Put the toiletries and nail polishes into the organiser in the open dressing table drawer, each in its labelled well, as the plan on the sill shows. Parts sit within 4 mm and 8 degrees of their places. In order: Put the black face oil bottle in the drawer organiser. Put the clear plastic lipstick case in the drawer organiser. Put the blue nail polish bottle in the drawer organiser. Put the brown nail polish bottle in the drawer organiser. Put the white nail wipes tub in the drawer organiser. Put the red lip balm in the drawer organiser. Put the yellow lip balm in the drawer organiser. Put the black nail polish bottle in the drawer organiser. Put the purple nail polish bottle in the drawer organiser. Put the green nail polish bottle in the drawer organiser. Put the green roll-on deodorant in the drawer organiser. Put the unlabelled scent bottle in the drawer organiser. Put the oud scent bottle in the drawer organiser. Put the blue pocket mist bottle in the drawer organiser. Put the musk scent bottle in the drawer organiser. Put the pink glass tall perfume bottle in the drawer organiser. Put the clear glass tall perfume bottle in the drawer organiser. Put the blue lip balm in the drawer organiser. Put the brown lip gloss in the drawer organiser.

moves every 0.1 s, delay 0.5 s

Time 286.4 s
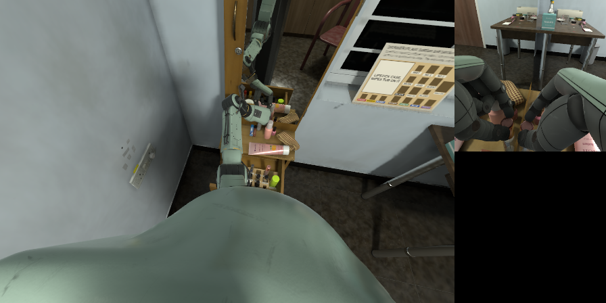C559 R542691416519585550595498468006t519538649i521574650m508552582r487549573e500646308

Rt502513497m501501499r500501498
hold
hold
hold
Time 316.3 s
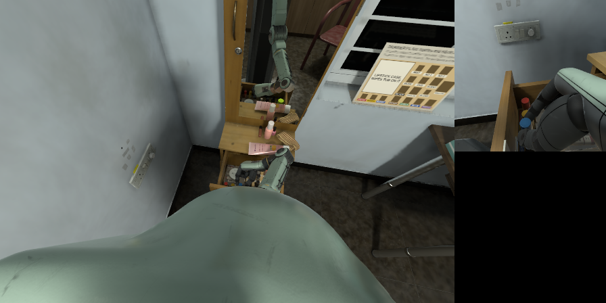C559 R514730335464576446416499554005t520539648i521573650m508554577r487551569e522657284

R500503500
hold
hold
hold
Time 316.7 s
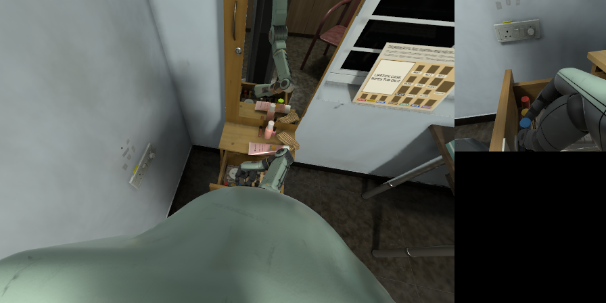C559 R514731335464576446416499555005t520539648i521573650m508554578r487551569e522657285

R500503500
R500507500
R500507500
R500506500
R500504500
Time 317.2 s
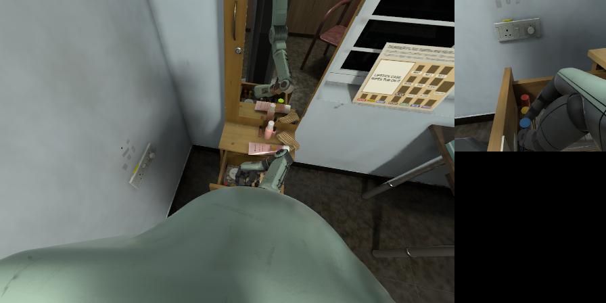C559 R514732335464576446416499554005t520539648i521573650m508554578r487551569e523657285

R500502500
hold
hold
R500501500
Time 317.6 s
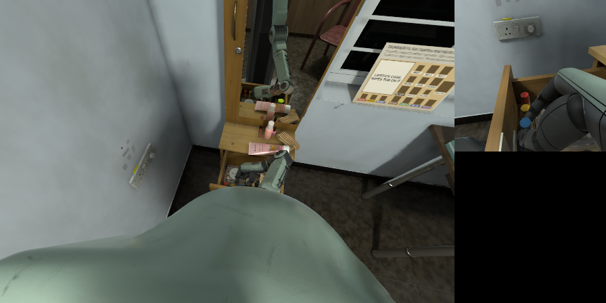C559 R514735335464576446416499554005t520539648i521572650m508554578r487551569e523656287

R500503500t500503499i500496499
Rt500501500i500499500
Rt500499500i500501500
hold
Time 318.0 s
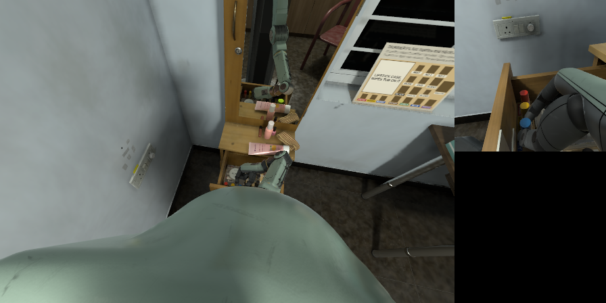C559 R514736335464576446416499555005t520539648i521573650m508554578r487551569e524655287

Rt500499500i500501500
Rt500499500i500501500
Rt500497500i499503500
Rt500497500i499503500
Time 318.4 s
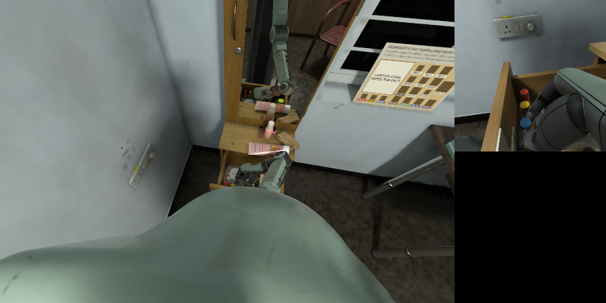C559 R514737335464576446416499554006t520538648i521573650m508554578r487551569e524655288

Ri499504500m500499503r500499503
Ri500502500m500498505r500499506
Rm500500504r500498507
Rm500498505r500499506
Rm500498505r500499504
Rm499499504
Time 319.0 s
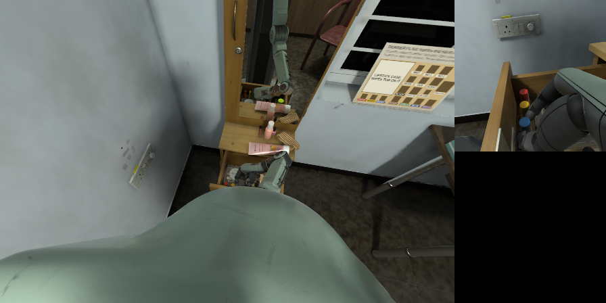C559 R514737335464576446416499555010t519535649i521576650m508554578r487551569e524655288

Rm499500503
R500499501m500501502r500500501
R502495504502503499500m500501502
R505490508505506497500
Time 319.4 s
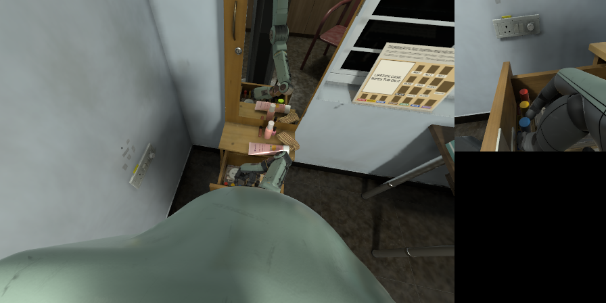C559 R514737335464576446416499555012t519534649i521578651m509552583r487548577e524655288

R507487511507509495500m500501501
R507484514509512495500
R506482514510513494500t500499500i499501499
R505481515510513493500t500495500i499504499
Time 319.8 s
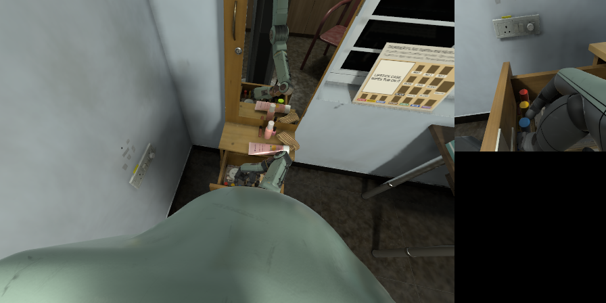C559 R514736336464576446416499555011t519534649i521578651m508551588r487548579e524655288

R503480517510515492500t500492500i499508500
R503479520511516490500t500491500i499509500
R502477523512518488500
R502476526512519486500
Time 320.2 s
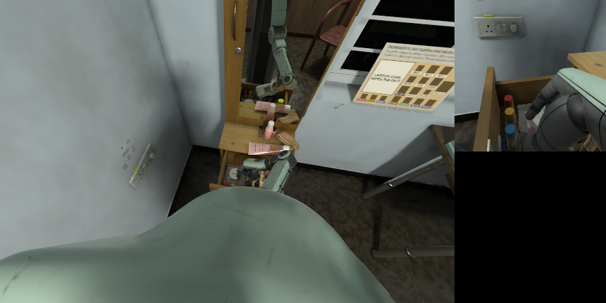C559 R517730342463585462426498567012t519534649i521578650m508552589r487548580e520660279

R502476530511520485500
R503477533509521484500
R505479534507521483500
R506482534506520482500
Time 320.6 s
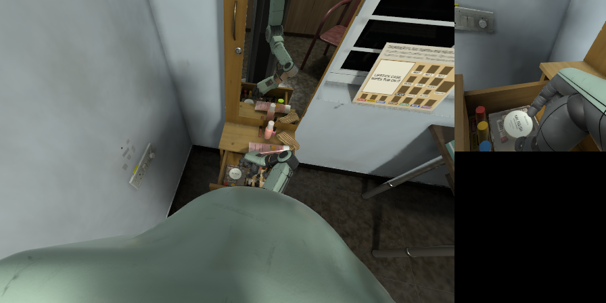C559 R519721351470594484442495582025t519526649i520587650m508552590r487548580e513665267

R508487534505519482500
R510491533503518483500
R511495532502518484500
R511497532501518484500
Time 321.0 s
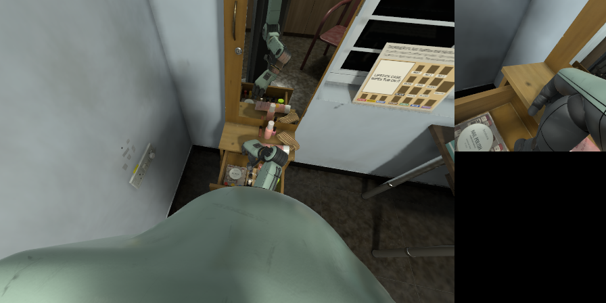C559 R521711365491600504469493595027t519524649i520588650m508552590r487548580e506667259

R511499531500517484500
R512500532499517483500
R513502533497517483500
R512503529497515485500
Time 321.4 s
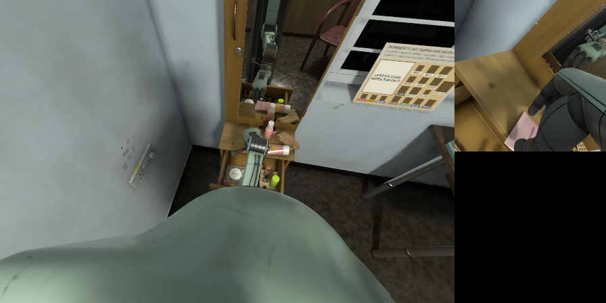C559 R527706380518598508495493600027t519524649i520588650m508552590r487548580e503667262

R510504521497511488500
R506503511498506493500
R502500504500502497500
hold
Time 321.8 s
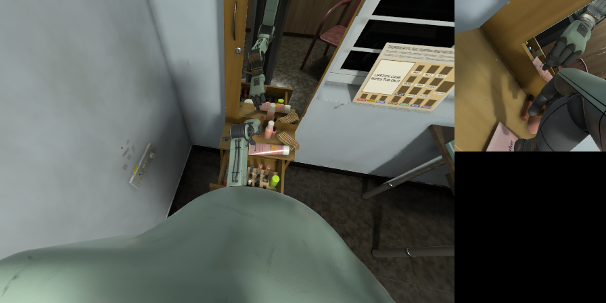C559 R533705393542591498520493598027t519524649i520588650m508552590r487548580e502663276

R500501499
hold
hold
R506504505498503496500
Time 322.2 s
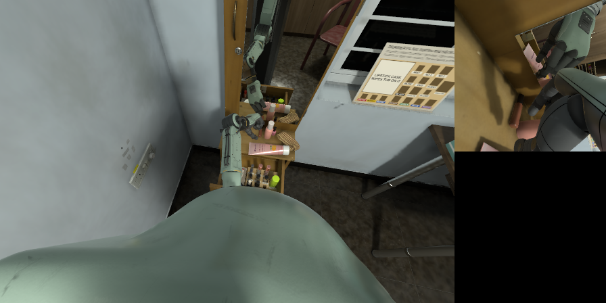C559 R537706400553584489533492594027t519524649i520588650m508552590r487548580e500657291

R512509509497505491500
R513512509497505489500
R511514506497504490500
R508513503498503493500
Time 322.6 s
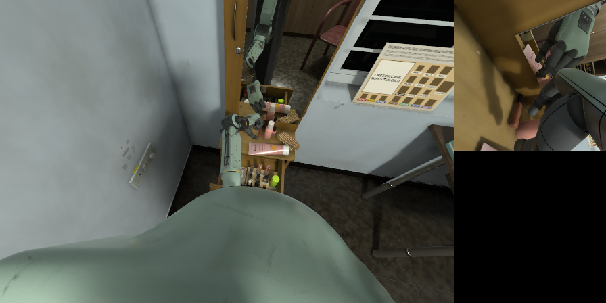C559 R537706400553584489533492594027t519524649i520588650m508552590r487548580e499657291

R505511501
R503509500500500499500
R501507500
R497504501499501501500
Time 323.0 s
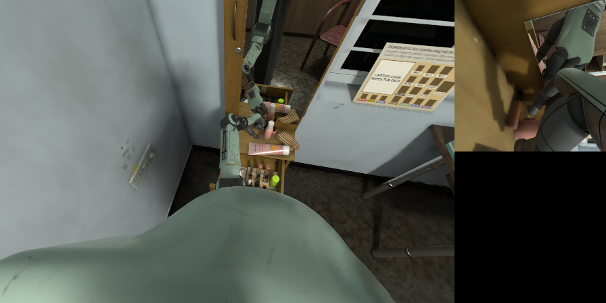C559 R542709403561577483537491592027t519524649i520588650m508552590r487548580e499653298

R494502502498502502500
R493500503498503503500
R492501502498503504500
R491500502499502503500
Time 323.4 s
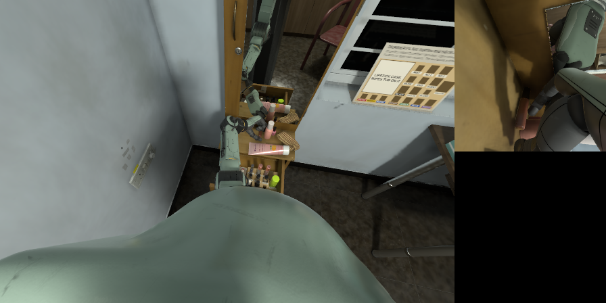C559 R545714403565573479539491591027t519524649i520588650m508552590r487548580e498650303

R491501502
R491500502500501501500
R491500502
R493500501
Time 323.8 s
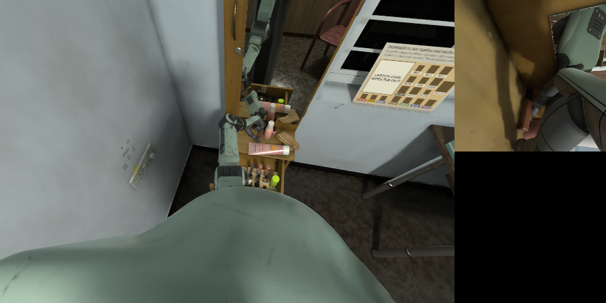C559 R542715404562574475543494590027t519524649i519588650m508552590r487548580e498647306

R495500501
R498499500
R501497500
R502493499
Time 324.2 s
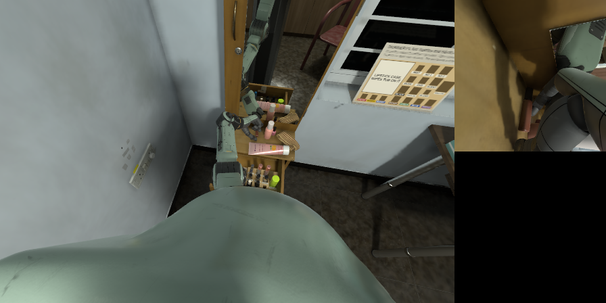C559 R538715405560575474545496589027t519524649i519588650m508552590r487548580e496645309

R501489500500501501500
R498487501502505504500
R496486502504508507500
R497491502503506505500
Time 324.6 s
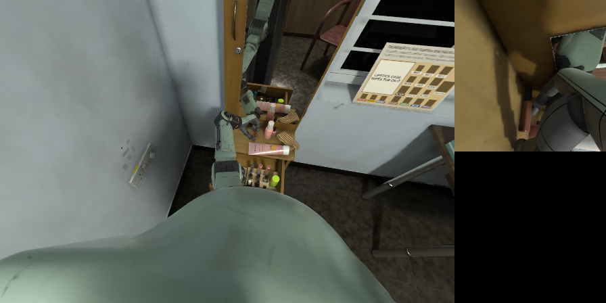C559 R536715405560575474544496589027t519524649i519588650m508552590r487548580e495645310

hold
hold
R500499498503503503500t500502500i500499500
R500498496507507507500t500506500i500496500
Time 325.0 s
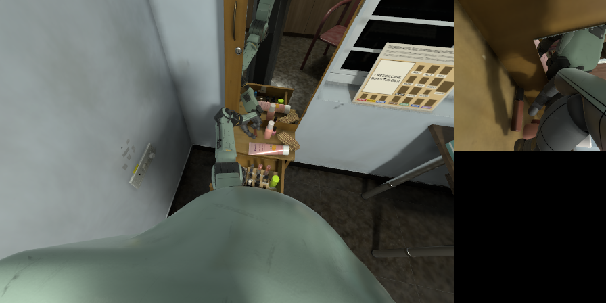C559 R536710406555579473549496587027t519524649i519588650m508552590r487548580e496645309

R500498495510509508500t501509500i501492500
R500497496511510508500t500510500i501490500
R500498496513512509500t500503500i500496500
R500497497515515511500t500503500i500496500
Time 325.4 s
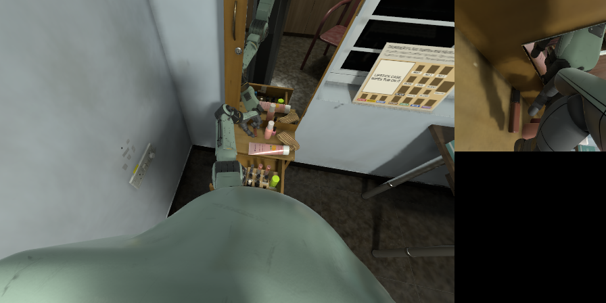C559 R535709406551581472553496585027t519524649i519588650m508552590r487548580e496645310

R501498498516518511500
R501497501516520510500t501506499i501494499m500500497r500501498
R501499504515520509500t500501500i500499500m499500500r499500500
R501499506515520508500t500502499i500497499r499500500
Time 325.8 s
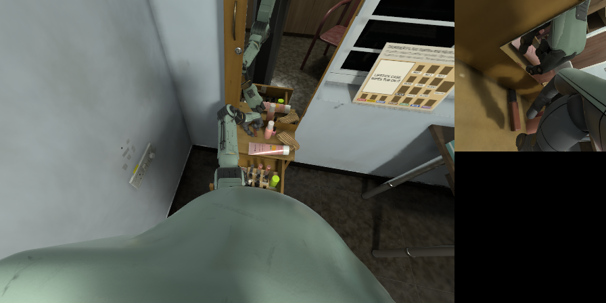C559 R534708404537591480565490575013t520534649i520580650m508552589r487548580e497648305

R501500506515521507500t500498501i500501501m500500502r500500501
R502500506516521507500t500502500i500498500m500501500
R502501506515518506500t500507499i501494499m500500497r501500497
R502502506512515505500t500499500i500501500m500500501r500500501
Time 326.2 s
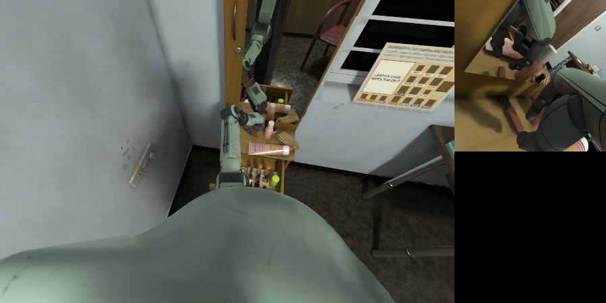C559 R534708405518598496585487551008t520537648i521576649m508552588r487549579e499651302

R501502504507509502500m500500501r500500501
hold
R500501499500501500500
R500500499
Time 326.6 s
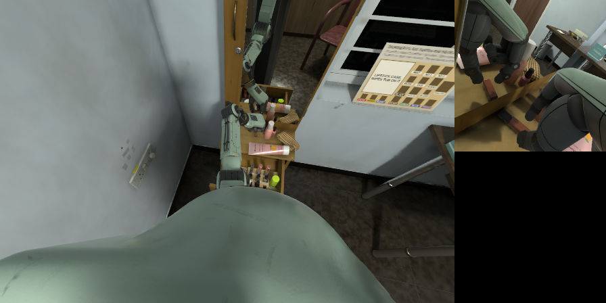C559 R534708408509598515597489519007t520537648i521575650m508553589r486549579e499650303

hold
hold
R501502502504504501500
R502504503507507503500
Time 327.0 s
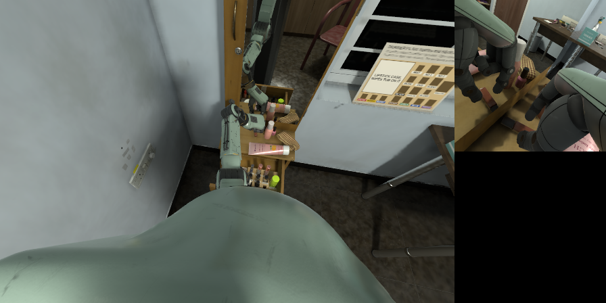C559 R534708410508597523599490507009t520536648i521576650m508553589r487549580e499649305

R502505503507508503500
R503505503506508503500
R503506503505506503500
R504505502504505503500
R504505501503504503500
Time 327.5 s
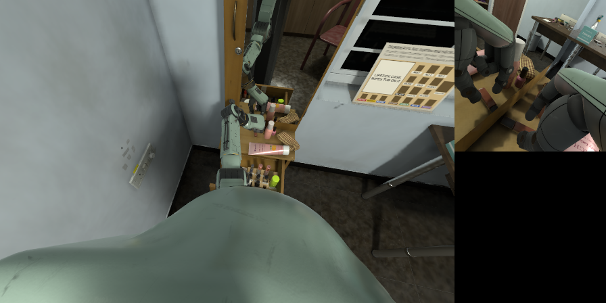C559 R534709410508596525600491504010t520536649i521576650m508553589r487549580e499648305

R503505501503503502500
R501506501502502501500
R500506501501501501500
R500505500
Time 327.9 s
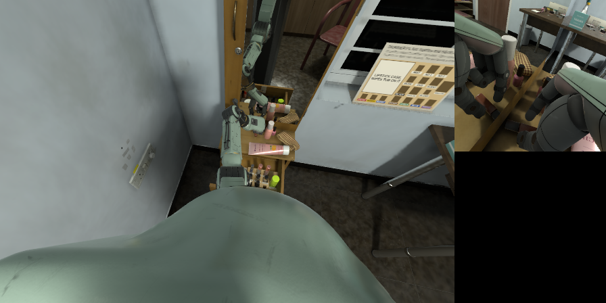C559 R535711412506594533600496493010t520536649i521576650m508553589r487549580e500648306

R500505499
hold
R500501500
Rt500502500i500499500
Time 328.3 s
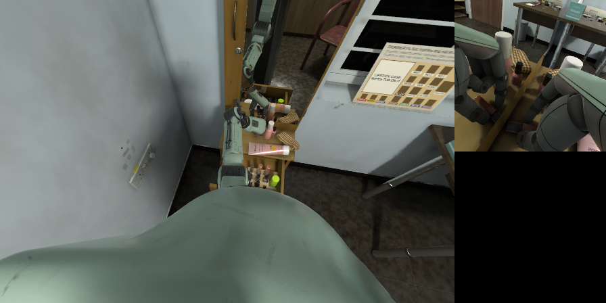C559 R537714413505593537599499487010t520536649i521576650m508553589r487549580e500647307

Rt500505500i500496500
hold
Rt499505500i500496500
Rt499504500i500496500
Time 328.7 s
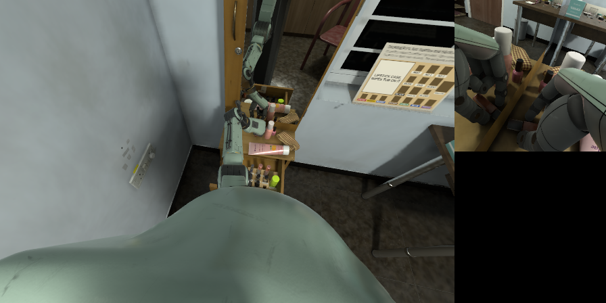C559 R537715413505593537599500487010t520536648i521576650m508553589r487549580e501647307

Rt499501500i500499500
Rt500505498i501495498m500500499r500500499
Rt500510497i501491497m500500496r500500496
Rt501513496i502489496
Rm500500496r500500496
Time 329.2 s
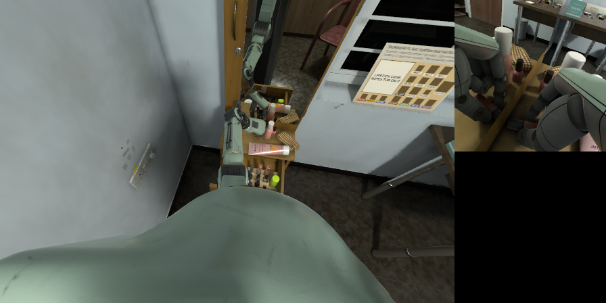C559 R537715413504593537599500487004t520539649i521573650m508553589r487549580e501647307

Ri502489496m500500496r500500497
R500501500t500512496m500500496r500500497
Ri501489497m500500496r500501497
Rm500500496r500501497
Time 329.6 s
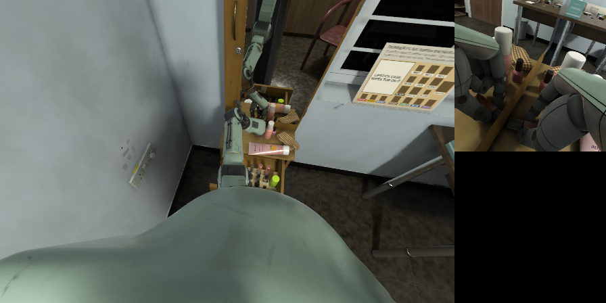C559 R537715413504593537599500487003t520540649i521571650m508553587r487549577e501647307

R497498498500496499500
R492495496500490499500m500500497r500501497
R487491494500483500500t500507498i501492497m500500497r500501497
R484489491500478500500t500504499i501495498m500501498
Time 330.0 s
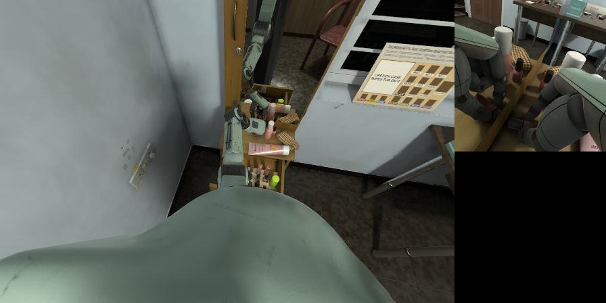C559 R537715413505593537599500487002t521541648i522571649m508553582r487549573e501647307

R482491489500474499500t500506499i501494498r500501499
R481494490500471499500t500507498i501493498
R481498490501470500500t500509498i501492498
R482499490501471501500t501510497i502490497m500500499
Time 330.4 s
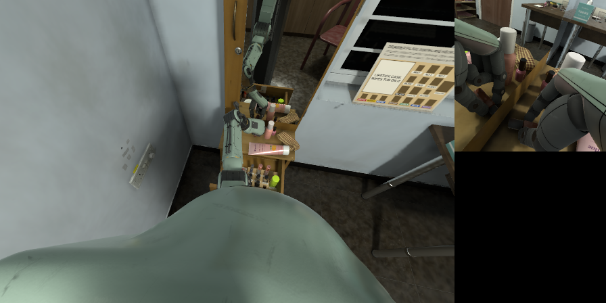C559 R535715412503593537600499494002t520541648i521571650m508553579r487550570e500650303

R482499490500471501500t501511497i502489497
R482499490500471501500i502488496
R482500491501472501500t501512496r500500499
R482500491501472501500
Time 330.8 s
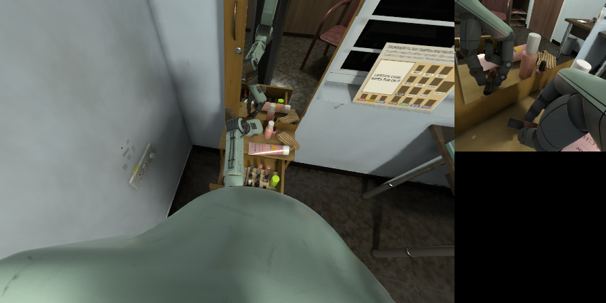C559 R525711407488593534593498538003t520541648i521572650m508554577r487551568e501658288

R481500491500471501500
R481500491500471501500
R481500491499471501500
R481500492499471501500
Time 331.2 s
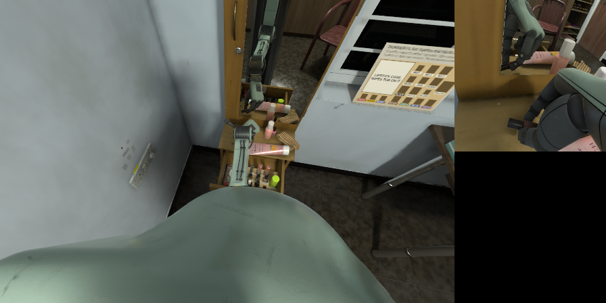C559 R516711402474593525568499573002t520541648i522571650m508554576r487551568e503663278

R480500492499470501500
R479500491499470501500
R479501491499470501500
R479502491499470502500
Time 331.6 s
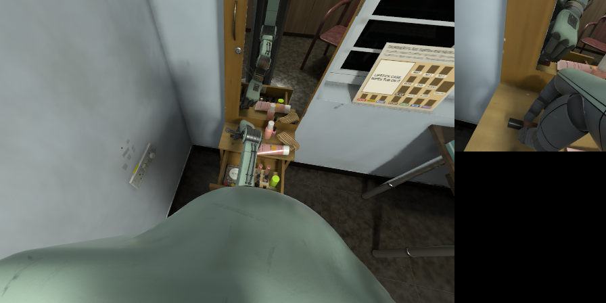C559 R508711397466593512531499595002t520541648i522571650m508554576r487551567e505663276

R480503492499472502500
R482506493499475501500
R485507494499481501500
R489505495499487501500
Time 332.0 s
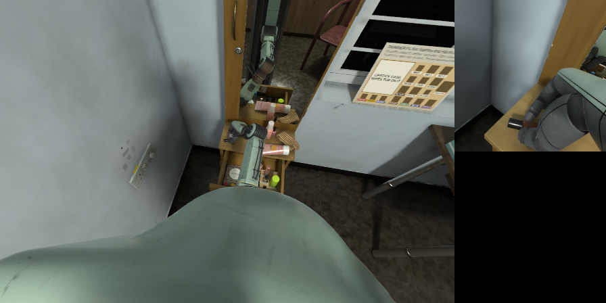C559 R498711393465593496486499599002t520541648i522571650m508554576r487551567e507661281

R494504497499492500500
R498504499t502508498i501492498
R500503500t501504499i500495499r500500501
Rm500500502r500500502
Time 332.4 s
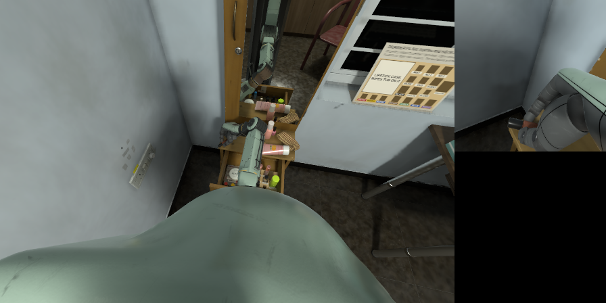C559 R490713388468593481448500586002t520541648i522571650m508554576r487551567e509656291

R501501500
hold
R500500500
hold
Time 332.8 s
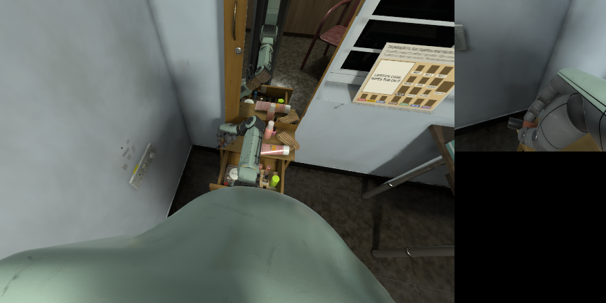C559 R488715387470593478440500580002t520541648i522571650m508554576r487551567e509654295

hold
Rt500503500i500496499m500500501r500499501
Rt500501500i500499500m500500501r500500501
Rt500500499i500501500m500500499r500501500
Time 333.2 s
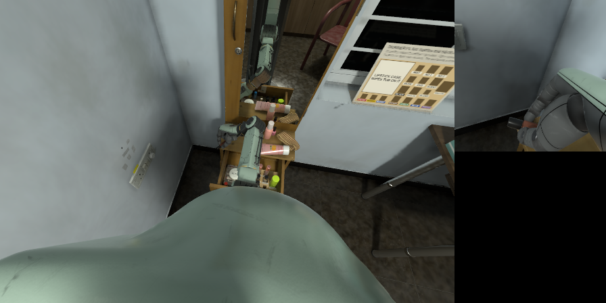C559 R488715387470593478440500580003t521541648i521572650m508554577r487551569e510654295

Rt500499500m500500499r500501499
Rt500499500i500501500
Rt500499500i500501500
Rt500497500i499504500
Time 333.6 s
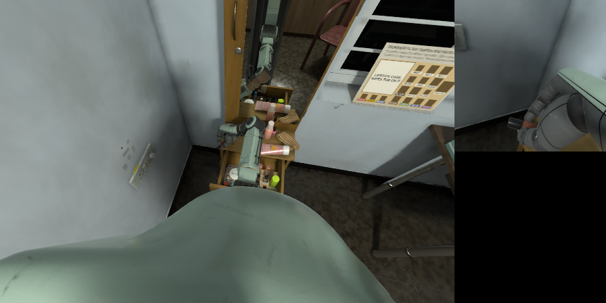C559 R488715387470593478440500580003t521540649i521572650m508554578r487551569e510654295

Rt500493500i499507500m500499503r500498504
Rm500498505r500499506
Rt499496500m500497506r500499506
Rm500497505r500499506
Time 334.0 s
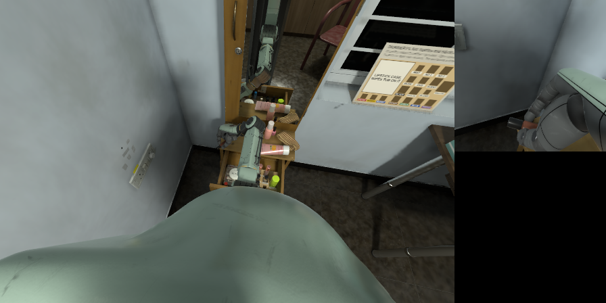C559 R488715387470593478440500580005t520539649i521573651m508554577r487552569e510654295

Rm500499504r500498505
hold
Rm500501502
Rm500501502r500500501
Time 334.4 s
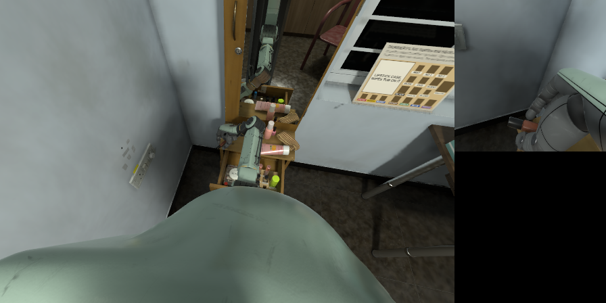C559 R488715387470593478440500580014t520533649i520580651m508552581r487550573e510654295

Rm500501502
Rm500501502
R500500500500499500500m500501502
R500500501500495500500
R499500501500491500500
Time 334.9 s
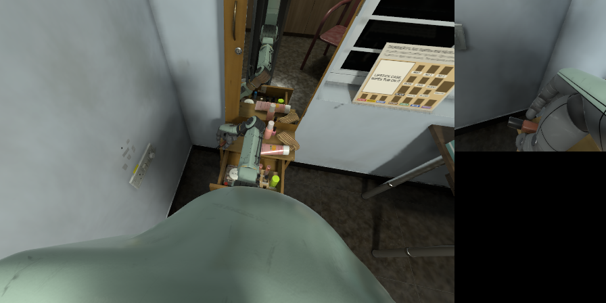C559 R488715387470593478440500580014t520532649i520581651m508551586r487548579e510654295

R499501501500490500500
R500501501500492500500
R500500500
hold
hold
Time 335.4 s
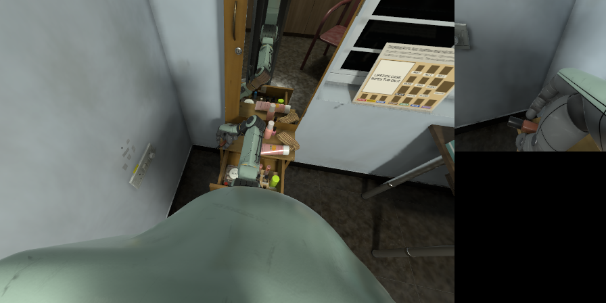C559 R488715387471593476436500577015t520532649i520581651m508552589r487549580e510653297

Rt500502500i500496499
Rt500505500i501493499
Ri501494500
Rt500504500i501496500
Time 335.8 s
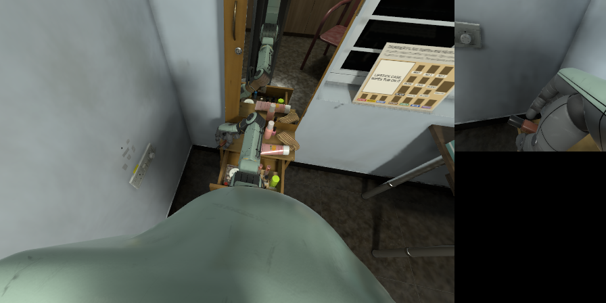C559 R488716387474593474429500571015t520532649i520581651m508552589r487549580e511650301

Rt499499500i500496500
Ri500495500
Rt500501500i500499500
Rt500506499i500496499m500500499r500500499
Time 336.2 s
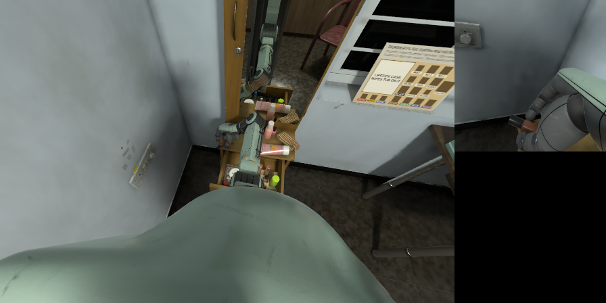C559 R488716387474593474430500571010t520535649i521576650m508552589r487549580e511650301

Rt501508498i501496498m500500496r500500496
hold
Rt500507498i501494498m500500496r500500496
R501499501i501493498m500500496r500500497
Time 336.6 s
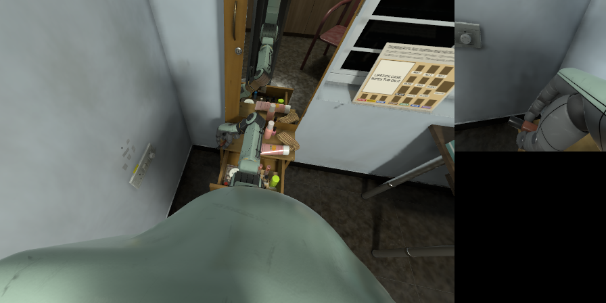C559 R488716387473593474430500571009t519535649i521573651m508552589r487549580e511650301

Rt499508498i501492497m500500496r500500497
R501499500500501500500t499510498i501490497m500500496r500501497
R502497500500503500500t499511497i501488496m500500496r500501497
R502496500500506500500m500500496r500501497
